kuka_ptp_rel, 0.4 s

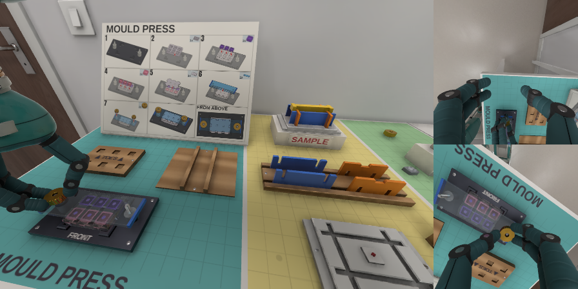R joints 96 -3 -83 57 89 -79 -27, 398 186 46, -1 0 -100, -26 96 0, 15, tips 0 -17 144, 12 16 145, -12 16 146. L joints 62 77 -49 99 -92 93 15, 451 366 138, 0 0 -100, 94 -35 0, 50, tips 0 34 146, 12 -33 146, -12 -32 146. Torso joints 487. Base. Head -12 34. Camera 195 -18 242, 81 -17 -57, -20 -98 0

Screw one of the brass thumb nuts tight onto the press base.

R: PTP_REL {A1 -0.49, A2 0.27, A3 0.34, A4 0.78, A5 -0.56, A6 0.05, A7 50.97}
R: GRIP(0.4)
L: PTP_REL {A1 -0.03, A2 -0.13, A3 -0.09, A4 -0.11, A5 -0.06, A6 0.00, A7 -0.02}
L: GRIP(49.9)
